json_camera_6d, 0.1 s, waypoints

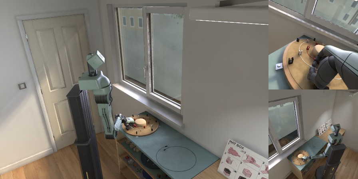R -54 417 2385, 4 77 64, 84 -37 39, 0, tips 27 44 129, 25 64 131, 8 54 76, -13 52 68. Base. Camera 1381, -6 -91 -41
{"arm": {"position": [-0.054, 0.417, 2.385], "rotation": [-0.539, -0.522, 0.662, 0.842, -0.370, 0.393], "gripper": 0.000, "thumb": [0.027, 0.044, 0.129], "index": [0.025, 0.064, 0.131], "middle": [0.008, 0.054, 0.076], "ring": [-0.013, 0.052, 0.068]}, "base": [0.000, 0.000, 0.000]}

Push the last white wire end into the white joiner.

{"arm": {"position": [-0.054, 0.419, 2.384], "rotation": [-0.533, -0.524, 0.664, 0.845, -0.366, 0.390], "gripper": 0.001, "thumb": [0.027, 0.070, 0.111], "index": [0.031, 0.041, 0.113], "middle": [0.008, 0.054, 0.076], "ring": [-0.013, 0.052, 0.067]}, "base": [0.000, 0.000, 0.000]}
